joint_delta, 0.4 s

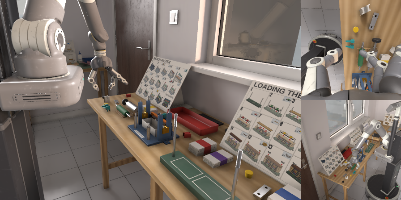R joints -75 34 -5 111 -9 39 45, 240 476 139, 4 0 -100, 96 26 4, 53, tips 0 -40 176, 30 125 157, 0 37 178, -30 125 157. Torso joints 755. Base. Camera 236 -723 463, 21 92 -32, 98 -22 2

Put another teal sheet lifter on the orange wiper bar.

R505564507498524423521501t500500500i500500500m500500500r500500500 B500500500
